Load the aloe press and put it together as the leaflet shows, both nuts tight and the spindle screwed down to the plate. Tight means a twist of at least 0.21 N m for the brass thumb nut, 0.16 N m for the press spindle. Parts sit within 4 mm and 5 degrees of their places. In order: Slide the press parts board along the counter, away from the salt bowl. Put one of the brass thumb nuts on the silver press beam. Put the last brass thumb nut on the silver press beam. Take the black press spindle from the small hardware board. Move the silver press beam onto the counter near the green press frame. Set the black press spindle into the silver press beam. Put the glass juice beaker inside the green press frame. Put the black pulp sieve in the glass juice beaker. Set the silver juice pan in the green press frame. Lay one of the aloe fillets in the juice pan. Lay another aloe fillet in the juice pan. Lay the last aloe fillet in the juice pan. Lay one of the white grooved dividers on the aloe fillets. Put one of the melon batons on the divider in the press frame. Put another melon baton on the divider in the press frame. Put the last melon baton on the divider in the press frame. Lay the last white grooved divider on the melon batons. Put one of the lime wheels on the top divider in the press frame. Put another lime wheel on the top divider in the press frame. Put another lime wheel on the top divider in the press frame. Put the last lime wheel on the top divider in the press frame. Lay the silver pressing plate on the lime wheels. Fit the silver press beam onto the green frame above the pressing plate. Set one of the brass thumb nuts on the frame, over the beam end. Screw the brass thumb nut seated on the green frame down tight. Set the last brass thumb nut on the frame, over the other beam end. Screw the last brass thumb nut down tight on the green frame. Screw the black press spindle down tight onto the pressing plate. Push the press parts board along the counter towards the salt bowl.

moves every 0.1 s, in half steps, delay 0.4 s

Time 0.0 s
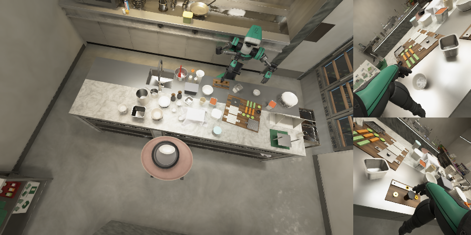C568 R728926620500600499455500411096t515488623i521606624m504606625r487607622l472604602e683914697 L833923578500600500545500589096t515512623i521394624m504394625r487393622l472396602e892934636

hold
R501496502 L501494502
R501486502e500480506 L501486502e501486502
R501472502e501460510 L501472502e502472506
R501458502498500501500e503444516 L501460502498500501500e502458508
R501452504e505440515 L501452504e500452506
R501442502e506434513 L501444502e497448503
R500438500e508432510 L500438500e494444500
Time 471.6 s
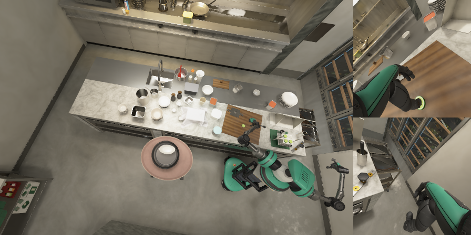C568 R938900280500600500592500540026t516518607i516576607m506543575r490540566l479539559e902884192 L769950418500600500474500404058t515489624i524417625m506417626r490460566l479461560e699875344

hold
hold
hold
hold
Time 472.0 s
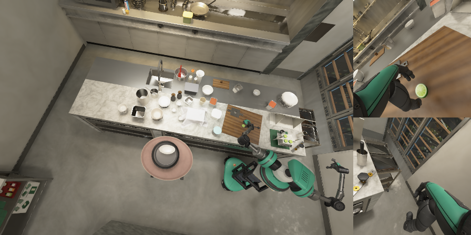C568 R938900280500600500592500540026t516518607i516576607m506543575r490540566l479539559e902884192 L760962418500600499480499402058t515489624i524417625m506417626r490460566l479461560e699875344

hold
L499510499
L499522499500502500500
L497530497
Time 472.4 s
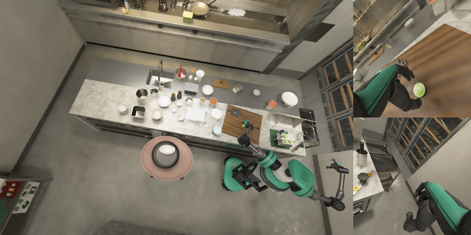C568 R938900280500600500592500540026t516518607i516576607m506543575r490540566l479539559e902884192 L760965418500600500480500402058t515489624i524417625m506417626r490460566l479461560e699876344

L499530499
L500526500
L500520500
L500512500
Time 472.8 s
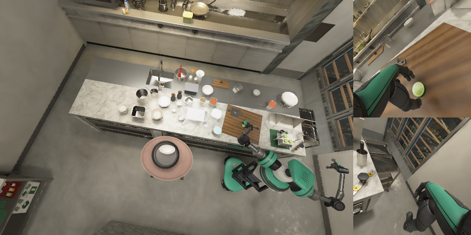C568 R938900280500600500592500540026t516518607i516576607m506543575r490540566l479539559e902884192 L760967418500600500480500402058t515489624i524417625m506417626r490460566l479461560e699876345

hold
hold
Lt500497500i500503500m500503500
Lt500494500i500505500m500505500
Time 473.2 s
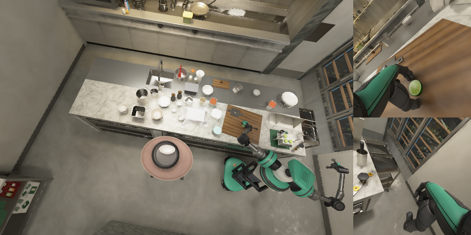C568 R938900281500600500592500540026t516518607i516576607m506543575r490540566l479539559e902884192 L759973418500600500480500402058t515489624i524417625m506417626r490460566l479461560e700879346

Li500505500m500505500
Lt500496500i500505500m500506500
Lt500496500i500505500m500505500
Lt500496500i500505500m500506500
Lt500496500i500505500m500506500
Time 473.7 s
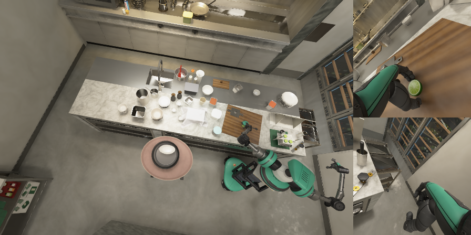C568 R938900280500600500592500540026t516518607i516576607m506543575r490540566l479539559e902884192 L759973418500600500479500402053t515487625i524420625m506419626r490460566l479461560e700879347

Lt500499500i499501500m500501500
Lt500494499i499502499m500502499r500500499l500500499
Lt501489498i499504499m500504498r500500497l501500497
hold
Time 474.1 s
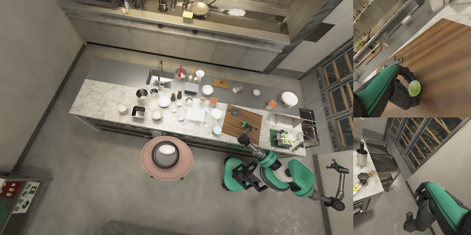C568 R938900280500600500592500540026t516518607i516576607m506543575r490540566l479539559e902884192 L760973418500600500479500402042t515483625i524426626m506426626r490460566l479461560e700879347

Lt501489498i500506499m500506498r500500497l501499497
Lr500500497
Ll500500498
Lr500500497l500500498
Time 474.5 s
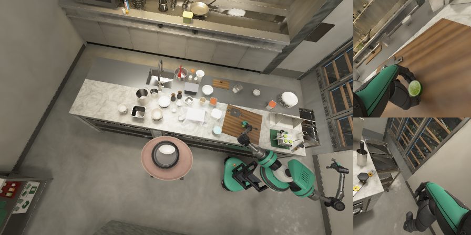C568 R938900280500600500592500540026t516518607i516576607m506543575r490540566l479539559e902884192 L759973418500600500480500402040t515482624i524426625m506427625r490460564l479461558e700879347

hold
L500488500r500499497l500499498
L500470500
L507444501
L520424503500504500500r500499499l500499498
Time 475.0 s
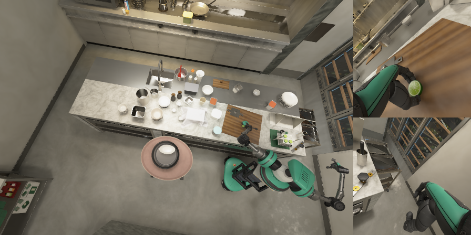C568 R938900280500600500592500540026t516518607i516576607m506543575r490540566l479539559e902884192 L759973418500600500479500402040t515482624i524427625m507427625r490460560l479460554e700879347

L544418504500510500500
L572428506500516500500
L596438507499518501500r500499499
L605442507499520501500
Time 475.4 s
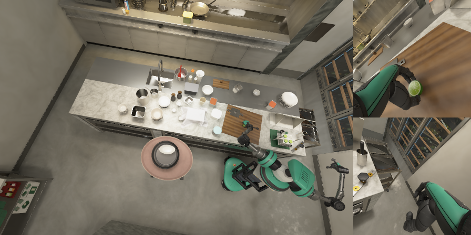C568 R938900281500600500592500540026t516518607i516576607m506543575r490540566l479539559e902884192 L760965418500600500479500402040t515482624i524427625m507427625r490459558l478459552e699877345

L605442501500520500500
L602444496501520499500
L603444489501520499500
L603444483500520500500
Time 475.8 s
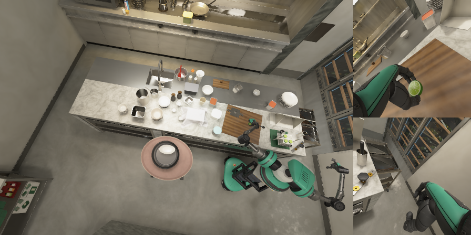C568 R938900280500600500592500540026t516518607i516576607m506543575r490540566l479539559e902884192 L773953419500600500471500404040t515482624i524427625m507427625r490458557l478458551e701878347

L603444480500520500500
L603444477500518500500
L603446475500518500500
L601448473500520500500e584532540
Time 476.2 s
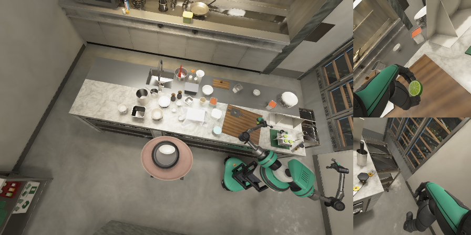C568 R938900280500600500592500540026t516518607i516576607m506543575r490540566l479539559e902884192 L796940418500600500456500410040t515481624i524427625m507427625r490458556l478458551e708888356

L600448469501520499500e585518536
L598450462501520499500
L598452453500520500500
L595454448500522500500
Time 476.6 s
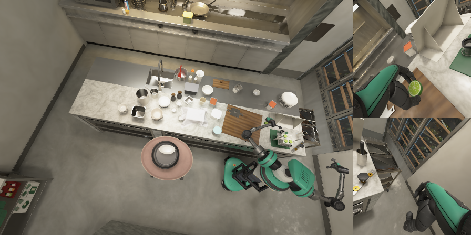C568 R938900281500600500592500540026t516518607i516576607m506543575r490540566l479539559e902884192 L816929413499600500444499417040t515481624i524427625m507427625r490458556l478458551e722898365

L594458444500524500500
L591460438501524499500
L590462434501524499500
L588464429500524500500e581486500
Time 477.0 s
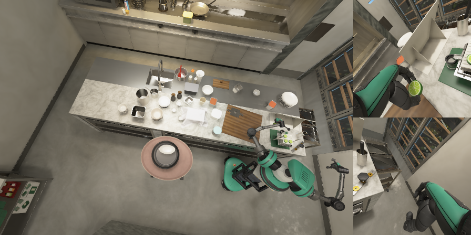C568 R938900280500600500592500540026t516518607i516576607m506543575r490540566l479539559e902884192 L836919405499600500433500426040t515481624i524427625m507427625r490458556l478458551e740901371

L590472431500524500500e582482496
L592482431499524499500
L595498434499526499500
L595512436499526499500
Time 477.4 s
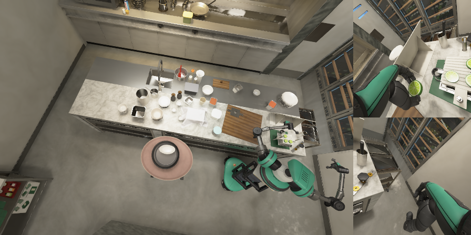C568 R938900281500600500592500540026t516518607i516576607m506543575r490540566l479539559e902884192 L855911393500600500421500438040t515481624i524427625m507427625r490458556l478458551e757901373

L587532445501524499500
L572556455501520499500
L546576470501514499500
L522584486
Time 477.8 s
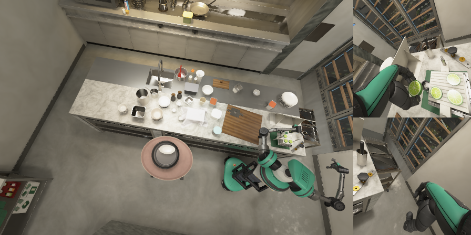C568 R938900280500600500592500540026t516518607i516576607m506543575r490540566l479539559e902884192 L873909379499600500412499453040t515481624i524427625m507427625r490458556l478458551e774898372

L506578497
L499562501e486524500
L497538500
L499518499
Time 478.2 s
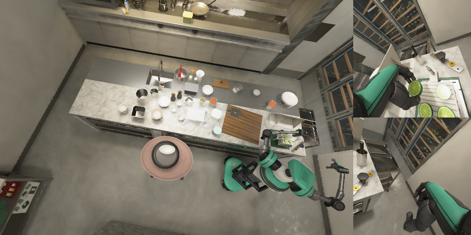C568 R939900280500600500592500540026t516518607i516576607m506543575r490540566l479539559e902884192 L887920371499600500407499464040t515481624i524427625m507427625r490458556l478458551e785902367

hold
hold
L499498501
hold
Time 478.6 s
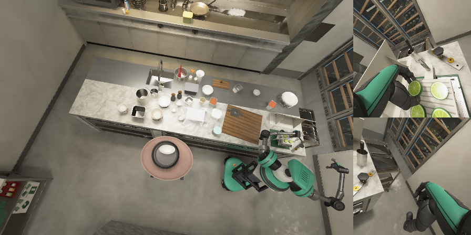C568 R938900281500600500592500540026t516518607i516576607m506543575r490540566l479539559e902884192 L887931371500600500407500464040t515481624i524427625m507427625r490458556l478458551e783907367

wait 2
L501512501496500501500
L504524504493500502500
L503530503
L501524501t500492499i499504499m500504499r500499500
L500516500t500497500i500501500m500501500
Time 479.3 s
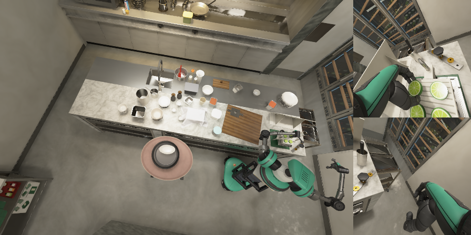C568 R938900280500600500592500540026t516518607i516576607m506543575r490540566l479539559e902884192 L887932371500600500407500464040t515481624i524427625m507427625r490458556l478458551e783908367

Lt500501500i500499500m500499500r500501500
Lt500501500i500499500m500499500r500501500
Lt500502500i500498500m500498500
Lt500502500i500497500m500498500
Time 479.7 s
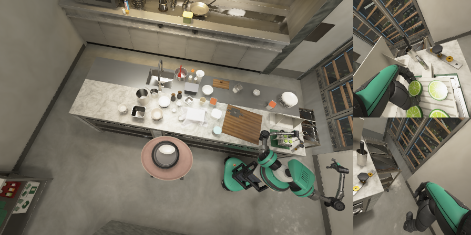C568 R938900281500600500592500540026t516518607i516576607m506543575r490540566l479539559e902884192 L887937371499600497407498464040t515482624i524427625m507427625r490457556l478458551e783910366

Lt500504500i500496500m500496500
Lt500502500m500496500r500502502l500501501
Li500498500r500501506l501502505
Ll500502504
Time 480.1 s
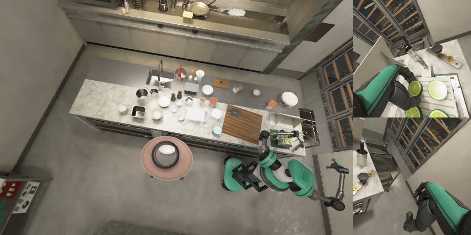C568 R938900280500600500592500540026t516518607i516576607m506543575r490540566l479539559e902884192 L887938371499600497407498464044t515484624i524425625m507425625r490458556l478458551e783910366

Li499499500r500500504l501502504
Ll500501504
Lr500500502
Lr500500502l500500503
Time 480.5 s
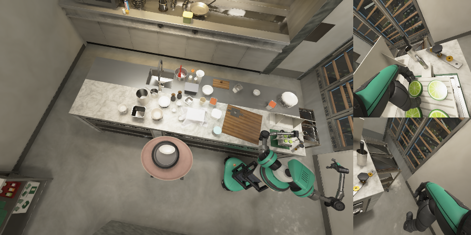C568 R938900280500600500592500540026t516518607i516576607m506543575r490540566l479539559e902884192 L887937371499600497407498464051t515486624i524421625m507421625r491460559l478459553e783910366

hold
Lr500500502
L499492499
L499478499
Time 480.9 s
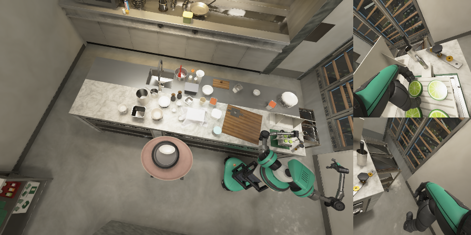C568 R938900280500600500592500540026t516518607i516576607m506543575r490540566l479539559e902884192 L887937371499600497407498464051t515486624i523420625m507420625r490460564l478461559e783910366

L500458500
L500442500
L500434500
L500432500
L500442500
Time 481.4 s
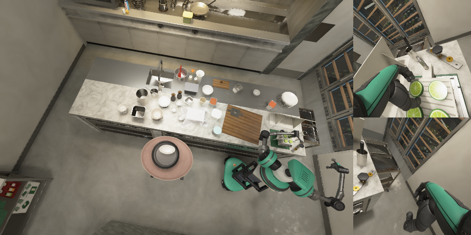C568 R938900280500600500592500540026t516518607i516576607m506543575r490540566l479539559e902884192 L887936371499600497407498464051t515486624i523420625m507420625r491460566l478461560e783909366

L500456500
L500474500
hold
L500496500
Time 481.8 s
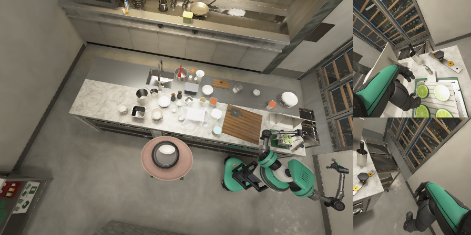C568 R938900280500600500592500540026t516518607i516576607m506543575r490540566l479539559e902884192 L887922371499600497407498464051t515486624i523420625m507420625r491460566l478461560e785904367

hold
hold
Lt500501500i500498500m500501500
Lt500506501i498492502m499511495
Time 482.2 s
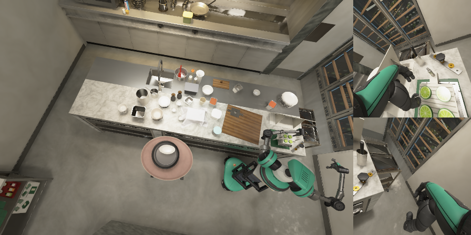C568 R938900280500600500592500540026t516518607i516576607m506543575r490540566l479539559e902884192 L887917371499600497407498464051t515486624i523420625m507420625r491460566l478461560e787901367

Lt500515501i495484501m498526480
Lt500521499i494479498m499532462
Lt500519498i494484497m501522459
Lm501509472
Lm501501489
Lm500500496
hold
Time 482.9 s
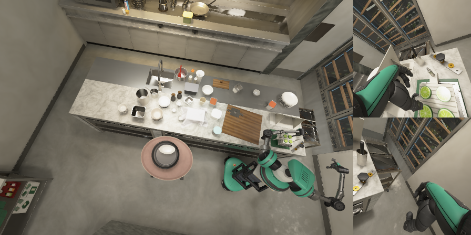C568 R938900280500600500592500540026t516518607i516576607m506543575r490540566l479539559e902884192 L887917371499600497407498464061t515501625i519403626m505448603r491460566l478461560e787901367

R497496509t500499500i500501500 L500488500
R493492524501498501500 L500470500
R487486548504496501500 L500444500
R481482571506494503500 L500420500e516454498
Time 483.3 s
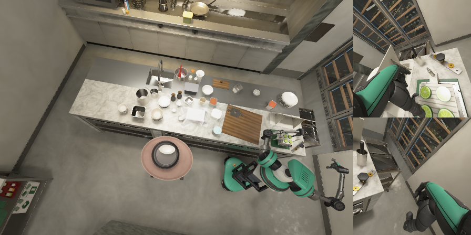C568 R938900280500600500592500540026t516518607i516576607m506543575r490540566l479539559e902884192 L887917371499600497407498464072t515512623i515395624m506456575r491460566l478461560e787901367

R477478587509492503500 L499400501e520436497
R472474595509492503500 L500388500e523432491
R465472599510492504500 L500384500
R462474600510492504500 L500382500
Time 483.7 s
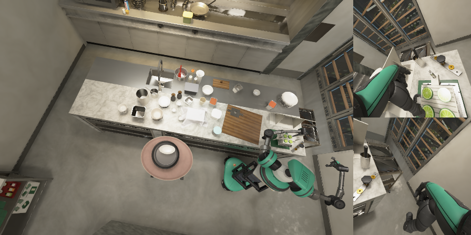C568 R937898287499600502591500541028t516517607i516576607m506543575r490540566l479539559e904884196 L887910371499600497407498464072t515512623i515395624m506456574r491460566l478461560e788899367

R457474598510490504500 L499382501
R456474597510490504500e502482578 L496384504
R452472595510492504500e498482576 L482396519500496500500t500490501i500505501
R449472593510492504500e494482575 L460416544497488497500t500485501i500511501
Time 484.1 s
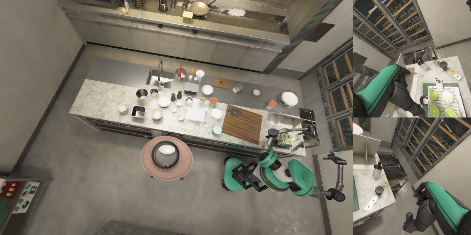C568 R931894304496600506589501546028t516517607i516576607m506543575r490540566l479539559e909881211 L887891371499600497407498464072t515512623i515395624m506456574r491460566l478461560e793886365

R445474591510492504500e490486577 L440446567494482494500t500486499i500512501
R442474591509490506500e485486572 L426474584493480493500t500489493i500513494
R436474589510490507500e481484574 L422494592491478494500t501488486i500513487
R435470584510490507500e478484568 L422498592493478496500t501490485i501512484
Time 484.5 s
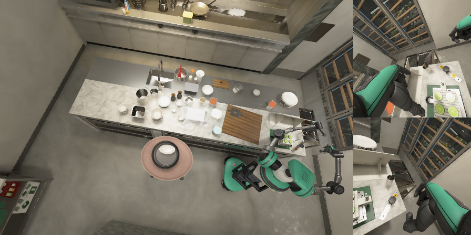C568 R921888326492599513585501552028t516517607i516576607m506543575r490540566l479539559e909878228 L885866373499600497407498463064t515506624i515399625m506456574r491460566l478461560e798871359

R432470579511490506500e475482565 L423500587493478496500t500496491i500504492
R432468579511490506500e470480568 L422498586494478494500t500496495i500503495
R432472579511490506500e466482570 L425500583494478494500t500498500i500501500m500500499
R435472584510490507500e459482571 L430500577494480494500t500496499i500504499m500500497r500500498l501499498
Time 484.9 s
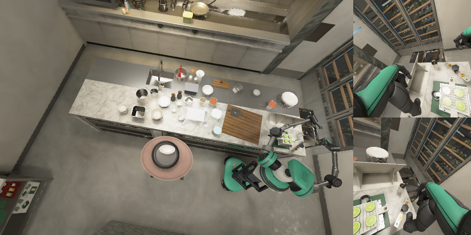C568 R909883344486597518582501558028t516517607i516576607m506543575r490540566l479539559e907875243 L871861390505600491413500450036t516488614i515418615m506456574r491460566l478461560e789869364

R442472583510492507500 L443500564494484497500t500500499i500499500m501500500r499500500l501500500
R450476577509492506500 L458500549496488499500t500498499i500501499m501500500l500500499
R461482560507494504500 L476498527499494499500t500500499i500499499m500500502r500500501l500500501
R472484543506496503500 L490498510t500498499i500500499m499500501
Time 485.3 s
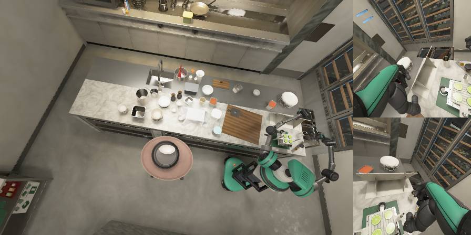C568 R895877360481595523577500563028t516517607i516576607m506543575r490540566l479539559e901871257 L856861407510599488422500438029t516483608i516423609m506456574r491460566l479461560e779871369

R485490524504498501500 Lt500501500i500500499
R493494510
hold
hold
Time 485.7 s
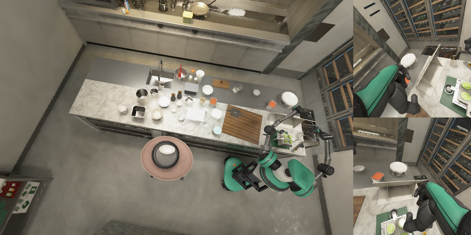C568 R885873375476593526574501567028t516517607i516576607m506543575r490540566l479539559e891868269 L848861416513598486426500432027t516482606i516423608m506456574r490460566l479461559e775870370

hold
R500500500
hold
hold
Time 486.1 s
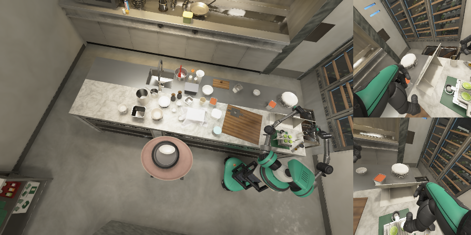C568 R884872377475593527573500568028t516517607i516576607m506543575r490540566l479539559e889867272 L849861415513598486426500432028t516483607i516423607m506456574r490460566l479461560e774871370

R500500500
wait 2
B499502502
R500498500 B497509510
B493519520
R490498504500500500500 B490529531
B486536539
B484541545
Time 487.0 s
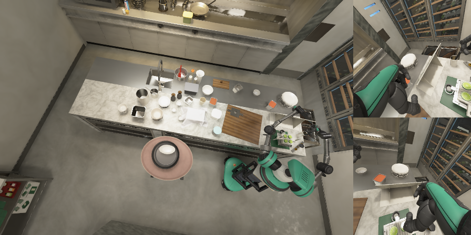C568 R884872378475593527573500568028t516517607i516576607m506543575r490540566l479539559e889867272 L848861416513598486426500432028t516483607i516423607m506456574r490460566l479461560e774871370

B483542546
B484540545
B486536540
B489530533
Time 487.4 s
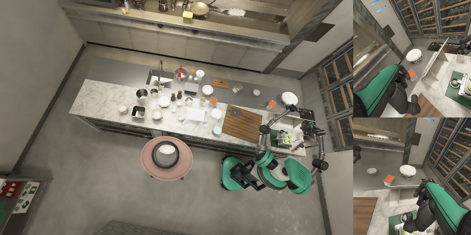C568 R865872388472593525568500573028t516517607i516576607m506543575r490540566l479539559e877868284 L827861423513598488432500427028t516483607i516423607m506456574r490460566l479461560e756871372

B492521523
B496511513
B498508509
B499514514
